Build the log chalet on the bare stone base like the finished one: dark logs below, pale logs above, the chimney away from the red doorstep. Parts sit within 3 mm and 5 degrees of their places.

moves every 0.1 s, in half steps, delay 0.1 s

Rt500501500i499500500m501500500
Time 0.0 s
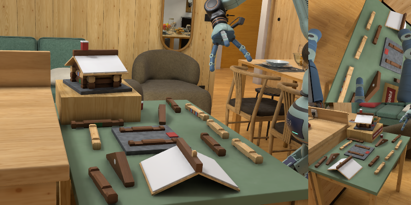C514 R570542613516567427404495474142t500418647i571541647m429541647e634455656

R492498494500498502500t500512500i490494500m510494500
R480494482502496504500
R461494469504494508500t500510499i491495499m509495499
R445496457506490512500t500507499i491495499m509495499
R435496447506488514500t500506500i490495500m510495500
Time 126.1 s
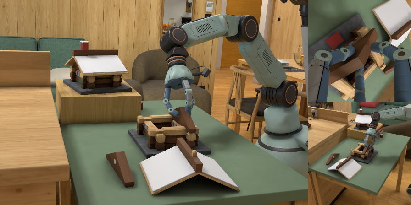C514 R526578545515582444430469435033t500481646i528516647m482511646e584518634

Rt500498500i502501500m498501500
Rt500496499i504502500m497502499
R500498500t500489499i505503500m492504500
R500494500i501501500m493503500
R500484500i497499500
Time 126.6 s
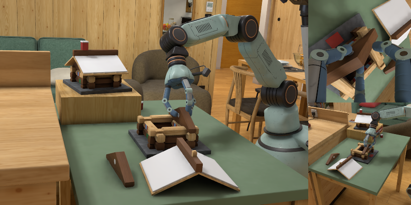C514 R526578545515582444430469435045t500473646i532518647m476514646e584518634

R500474500t500498500i495498500
R498458500
R498448500
R496452496498500500500
R492464494498498498500
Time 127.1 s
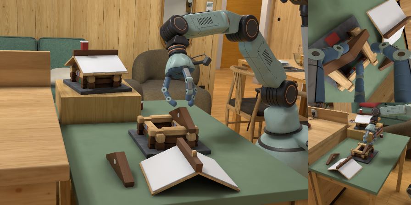C514 R525568545515582444430469435047t500469646i527516647m473516647e584518634

R492482496498498498500
hold
hold
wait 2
B502503500
B506508500
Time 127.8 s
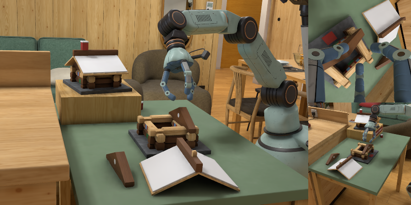C514 R524564544516581443431469435047t500469646i527516647m473516647e583519632

B511514500
B516519500
R500500498 B519524500
B522529500
B525532500
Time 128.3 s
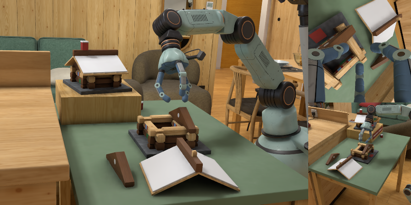C514 R519564536516581443431469435047t500469646i527516647m473516647e577519624

B527534500
B528535500
B528535500
B528535501
B526534501
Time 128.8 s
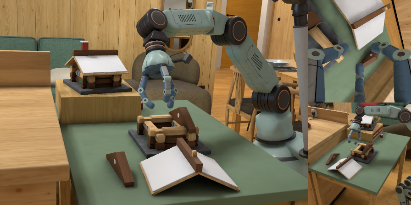C514 R507564515516581443431469435047t500469646i527516647m473516647e565519603

B525533500
B523529500
B520525500
B516520500
B512515500
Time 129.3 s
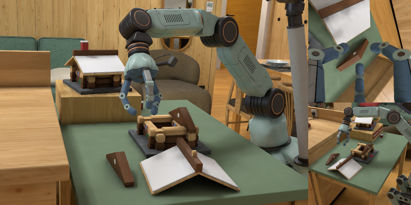C514 R496564496517581443431469435047t500469646i527516647m473516647e554519585

B508510500
B504505500
hold
hold
hold
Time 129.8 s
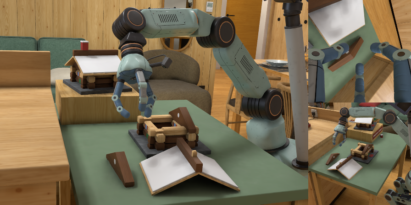C514 R492564491517581443431469435047t500469646i527516647m473516647e551519580

hold
R490516494498498498500
R478534486494496496500
R466552479490496494500
R460562477488494494500
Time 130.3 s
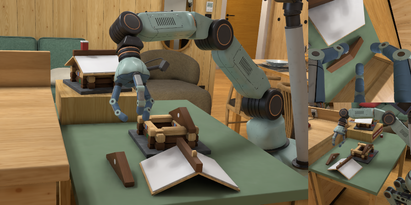C514 R490568490519579442431468435047t500469646i527516647m473516647e548523578

R462560479488494494500
R470548481490496494500
R484524490
R496508496
hold
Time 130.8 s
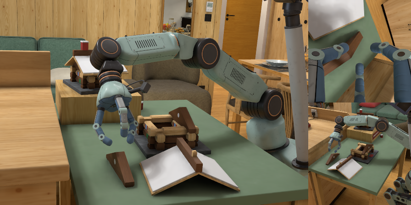C514 R482581485525573436432466435047t500469646i527516647m473516647e539537573

hold
R500514498
R500528496500500502500
R500538498
R500540500
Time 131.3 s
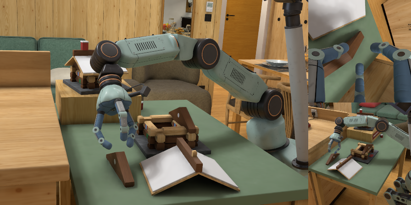C514 R482584484524573436432466435047t500469646i527516647m473516647e539537573

R500536500
R500530500
R500520500
R500512500
R500506500
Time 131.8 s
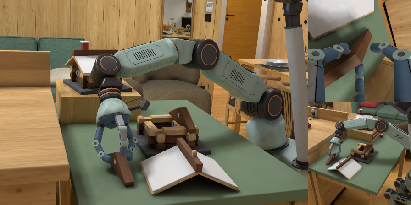C514 R482592484524573436433465435047t500469646i527516647m473516647e538538573

hold
hold
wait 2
Rt500512500i501500500m509495500
hold
hold
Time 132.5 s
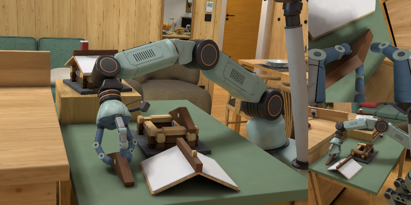C514 R482593484524573436433465435040t500474647i527516647m476514647e538538573

Rt500504500
Rt500503500m503498500
Rt500504500m504497499
Rt500505499m505496499
Rt500506498m506494498
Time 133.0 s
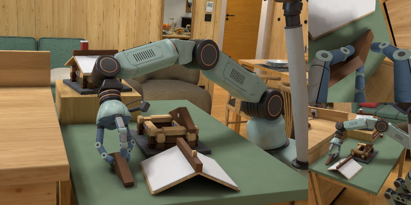C514 R482593484524573436433465435034t500480648i528516647m481512647e538538573

Rt500506497m506493497
Rt500505496m506492495
hold
hold
hold
